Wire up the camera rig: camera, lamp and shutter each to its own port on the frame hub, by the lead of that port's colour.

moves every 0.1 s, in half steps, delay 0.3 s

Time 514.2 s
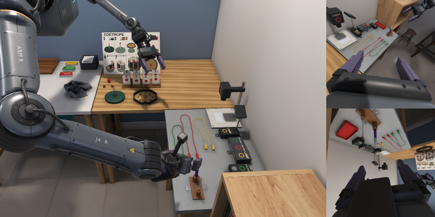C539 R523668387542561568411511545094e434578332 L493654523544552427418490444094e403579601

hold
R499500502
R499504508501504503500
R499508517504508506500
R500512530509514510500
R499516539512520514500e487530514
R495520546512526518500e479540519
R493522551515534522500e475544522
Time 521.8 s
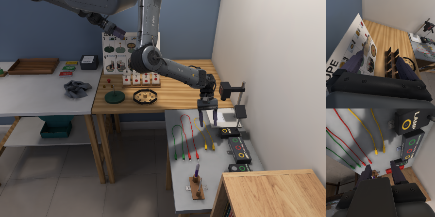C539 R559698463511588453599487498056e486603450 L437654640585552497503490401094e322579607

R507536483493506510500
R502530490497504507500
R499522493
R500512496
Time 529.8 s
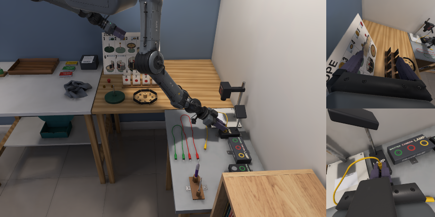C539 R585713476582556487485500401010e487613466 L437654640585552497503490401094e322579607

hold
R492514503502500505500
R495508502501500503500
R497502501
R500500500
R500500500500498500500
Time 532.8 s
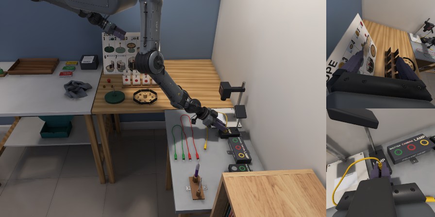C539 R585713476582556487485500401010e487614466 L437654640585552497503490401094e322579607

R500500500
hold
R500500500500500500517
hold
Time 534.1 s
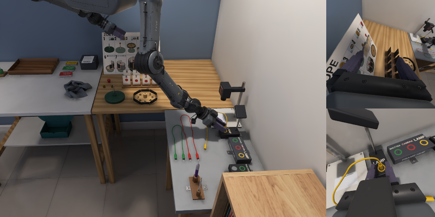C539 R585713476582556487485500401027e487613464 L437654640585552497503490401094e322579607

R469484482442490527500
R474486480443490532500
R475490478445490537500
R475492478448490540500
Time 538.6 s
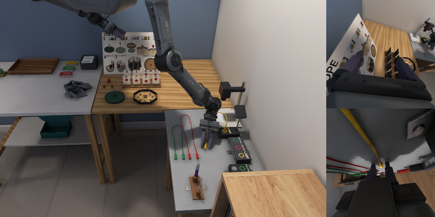C539 R557724453483573434597500475025e507617477 L437654640585552497503490401094e322579607

hold
R501488498500500496500
R504472495498502488500
R511462490494508473500
R520460489491512459500
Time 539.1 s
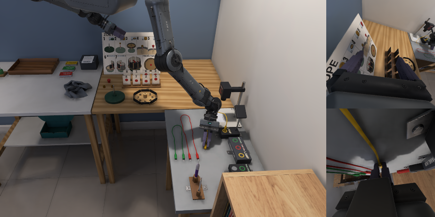C539 R557724453483573434597500475011e507617477 L437654640585552497503490401094e322579607

R528460486494516449500
R535460480499516443500
R539462475504516441500
R542466474508516440500e465494485
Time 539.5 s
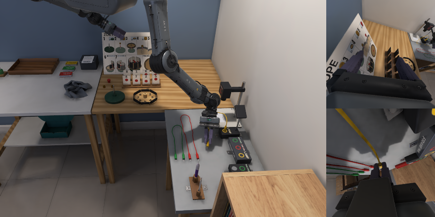C539 R559717451491573432595485471011e501615469 L437654640585552497503490401094e322579607

R549468473513518440500
R549472473517516442500
R549476471522516444500
R549478473528516447500
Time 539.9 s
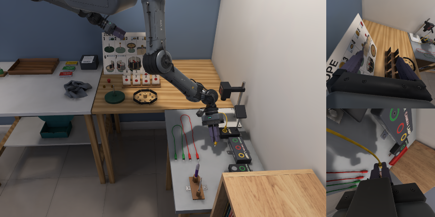C539 R568708446517572433572444458011e495612463 L437654640585552497503490401094e322579607

R548482475533514449500
R545486476538514453500
R543492477541514457500
R543496482546514459500
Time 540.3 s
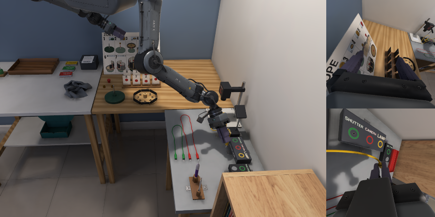C539 R579702440539571442537430439011e486613464 L437654640585552497503490401094e322579607

R537500485549514462500
R531502489551512468500
R523506492551512474500
R517508496548512479500
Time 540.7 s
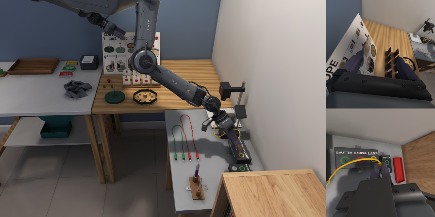C539 R588700435556570455510441420011e481613467 L437654640585552497503490401094e322579607

R511512500540508487500
R506514501533506490500
R502514501522504494500
R501514503514502497500
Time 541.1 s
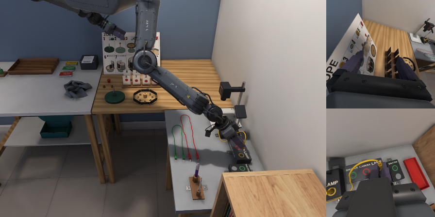C539 R595701433569569478489480403011e484614467 L437654640585552497503490401094e322579607

R502514501507502499500
R500512500
R500510500
R500508500
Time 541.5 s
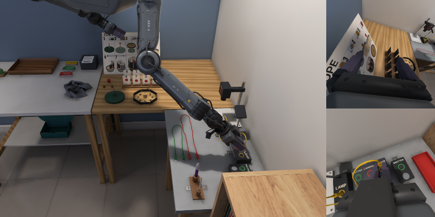C539 R595704434572568489485499401011e488614466 L437654640585552497503490401094e322579607

R500504500
R500504500
hold
hold
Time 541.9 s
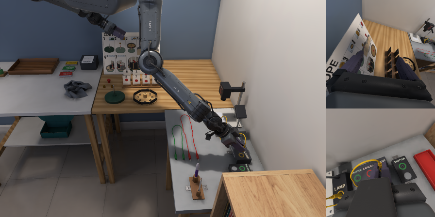C539 R596706434572568489485500401011e489614467 L437654640585552497503490401094e322579607

hold
R499510497
R497518497
R498518499
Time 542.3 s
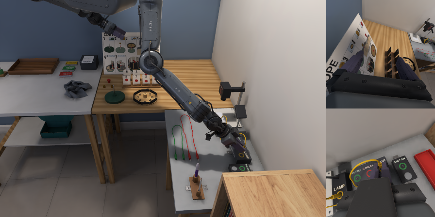C539 R596707434572568489485500401011e490614467 L437654640585552497503490401094e322579607

R500518500
R500520500499500502500
R496522500500500504500
R490526502502500505500
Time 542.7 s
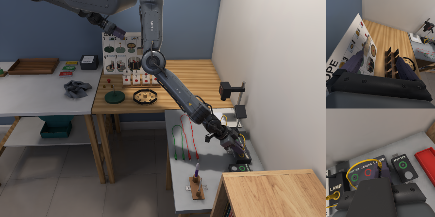C539 R595710433572568489485500401011e492614467 L437654640585552497503490401094e322579607

R488530503501500507500
R488526503
hold
hold
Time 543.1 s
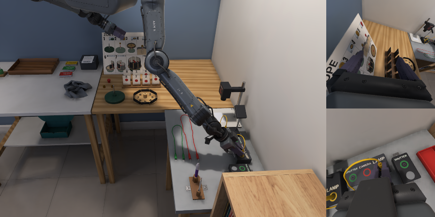C539 R595713433572568490485501401011e495614467 L437654640585552497503490401094e322579607

hold
R488524503
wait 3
R490516502500502504500
R496508500
R498504499501500503500
R498500499
R498498499499500502500
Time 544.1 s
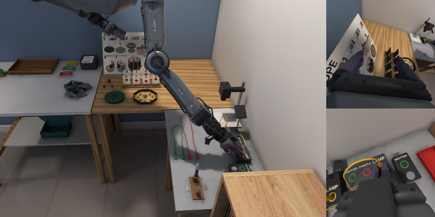C539 R595713433573568489485500401011e496615468 L437654640585552497503490401094e322579607

R498500499500500500516
R498500499500500500500
hold
hold
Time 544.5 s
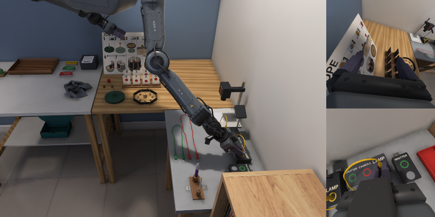C539 R595713433572568489485500401011e496614467 L437654640585552497503490401094e322579607

hold
hold
R502500501
hold
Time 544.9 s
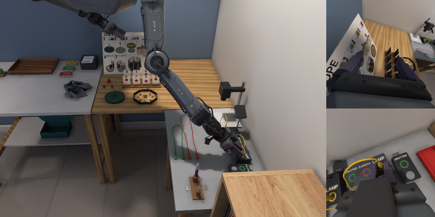C539 R595713433572568489485500401027e496614467 L437654640585552497503490401094e322579607

hold
hold
R500500500500500500491
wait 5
R500500500500500500483
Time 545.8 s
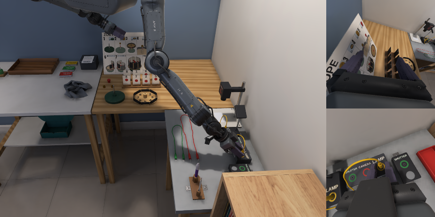C539 R595713433572568489485500401026e496614467 L437654640585552497503490401094e322579607

hold
hold
hold
R497504501
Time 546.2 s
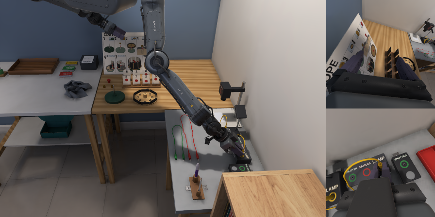C539 R595713433572568489485500401011e496614467 L437654640585552497503490401094e322579607

R493510501500500504500
R490516502
R489522504502500505500
R488524503
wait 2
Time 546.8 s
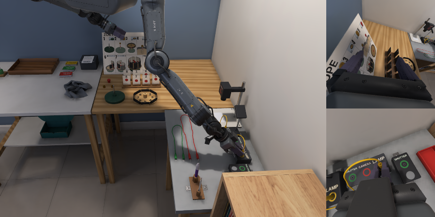C539 R595713433572568489485500401011e496614468 L437654640585552497503490401094e322579607

R490516502499502506500
R496508500500502504500
R498504499501500503500
R498500499500500500500
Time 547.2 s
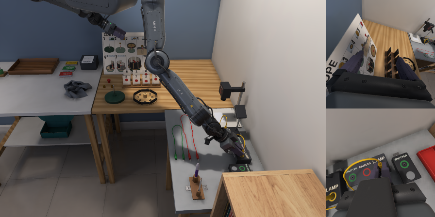C539 R595713433573568490485500401011e496614467 L437654640585552497503490401094e322579607

hold
R498500499499500502517
hold
hold
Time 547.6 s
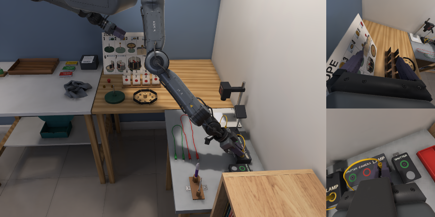C539 R595713433573568489485500401011e496615468 L437654640585552497503490401094e322579607

hold
hold
hold
hold
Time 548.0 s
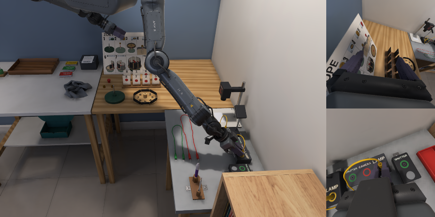C539 R595713433572568489485500401017e496614467 L437654640585552497503490401094e322579607

hold
R488490502496500500500
R474480504491496500500
R456476505474490504500
R449474506457486508500
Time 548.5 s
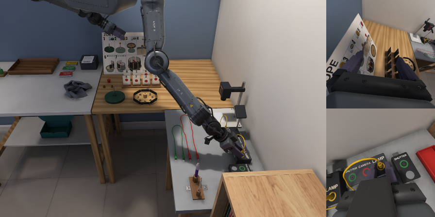C539 R595713433572568489485499401028e496614467 L437654640585552497503490401094e322579607

R447476512446482514500
R448480510440480518503
R448486510440480522500
R446490509442480529500
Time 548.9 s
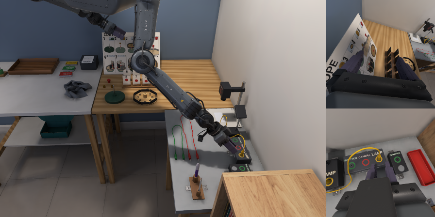C539 R587708434571568481492481402028e481614468 L437654640585552497503490401094e322579607

R445492511443480532500
R446494509445480535500
R445498511448480540500
R448500510450482546500
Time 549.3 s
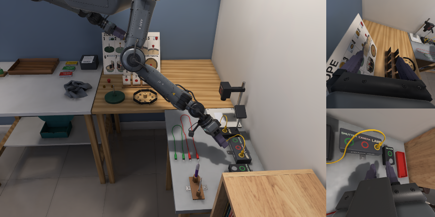C539 R573704437562566458517437425031e470612469 L437654640585552497503490401094e322579607

R450504509455482548500
R453506508458482552503
R454508506461482555500
R459510509465484557500
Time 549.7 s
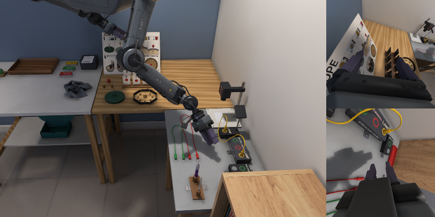C539 R561704439549564441549424457031e468611469 L437654640585552497503490401094e322579607

R465514505470484559500
R469514502474484561500
R474514500479486558500
R480516500485488555500
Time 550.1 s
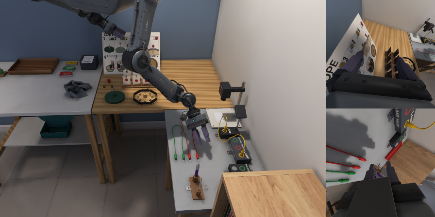C539 R551706441531563428581444486034e474613469 L437654640585552497503490401094e322579607

R487516499488490547500
R493516497492492538503
R495516496498494525500
R498514495500498515500
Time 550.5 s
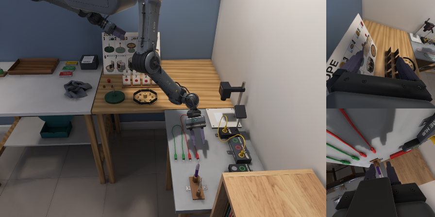C539 R546709441512561422598482502034e484615470 L437654640585552497503490401094e322579607

R498512495499500508500
R501512498
R501510498
R499508497
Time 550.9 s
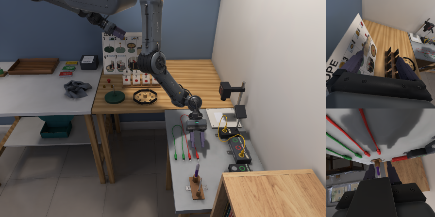C539 R545712440504560420600500505037e490616472 L437654640585552497503490401094e322579607

R499506497
hold
hold
hold
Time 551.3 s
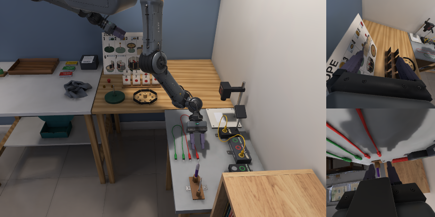C539 R545714439504560420600500505037e491617473 L437654640585552497503490401094e322579607

R500514496500498500491
R502528490
R502532490
R501528492
R501524494
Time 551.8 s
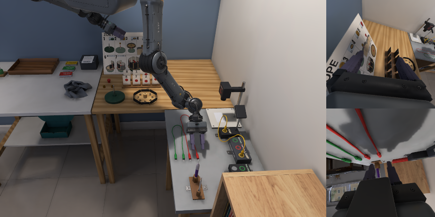C539 R545716439505560420600500506037e491618474 L437654640585552497503490401094e322579607

R499518497502498501500
R500510500
R498504499500500500500
R498502499500500500473
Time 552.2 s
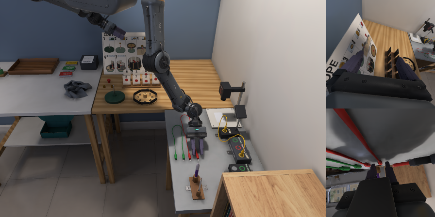C539 R545722437505560420600500506028e495619479 L437654640585552497503490401094e322579607

hold
hold
hold
hold
hold
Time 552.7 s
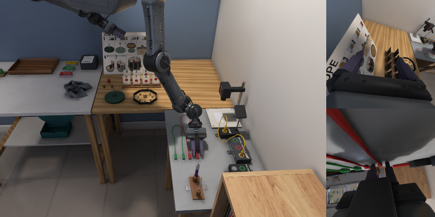C539 R545723437505560420600500507028e495619479 L437654640585552497503490401094e322579607

hold
hold
hold
hold
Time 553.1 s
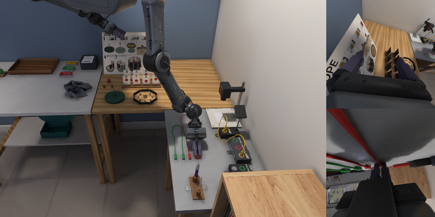C539 R545723437505560420600500507010e495619479 L437654640585552497503490401094e322579607

R504488502499498497500
R506472507498492495500
R508456517498478488500e453486462
R514444532498464480500
R518436554499456473500
R522432570502452470500
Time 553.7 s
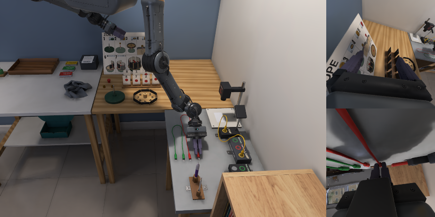C539 R546721437507560420600499508009e493618477 L437654640585552497503490401094e322579607

R522434579506452470500
R523438584510454472500
R523444588511454474500
R523446593515454476500e484474467
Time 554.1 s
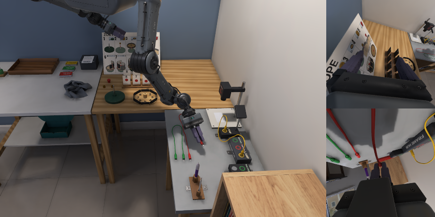C539 R550707449543555429590481539009e481613465 L437654640585552497503490401094e322579607

R524448595518454477500e482472466
R526450596521452481500e497470462
R528452597523450482500e520466454
R527452599527448483500e542464448
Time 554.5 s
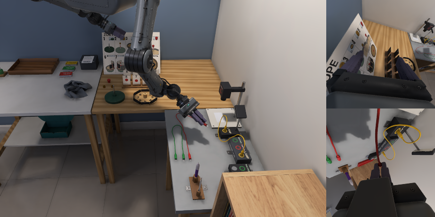C539 R554694468573550453567461563009e477607457 L437654640585552497503490401094e322579607

R526458596532446488500e565460445
R525464587532446492500e576456450
R522472570530448496500
R517482555528452501500
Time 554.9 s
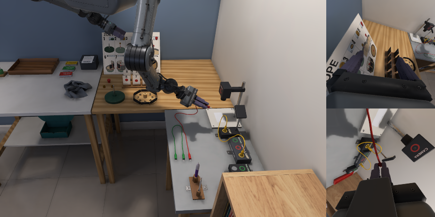C539 R560683489590543492535441573009e480600447 L437654640585552497503490401094e322579607

R515490537523460503500
R516492522518468503500
R514496513514478504500
R513500506507486503500
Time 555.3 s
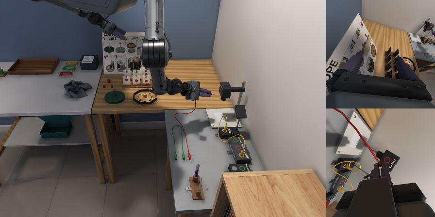C539 R564677504586537535506425566009e496591438 L437654640585552497503490401094e322579607

R514500504
R513500501
R511500500
R509500500
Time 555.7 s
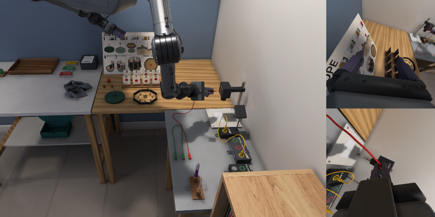C539 R567676508577535553497418558009e504586436 L437654640585552497503490401094e322579607

R506500501
hold
hold
hold
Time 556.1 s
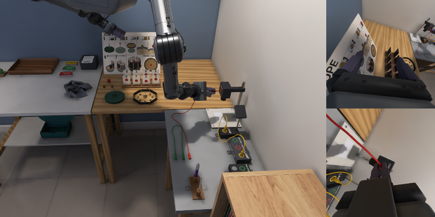C539 R570676508577535554497418558009e506586436 L437654640585552497503490401094e322579607

R509498500
R517498501
R519500502
R515500500
R515500500
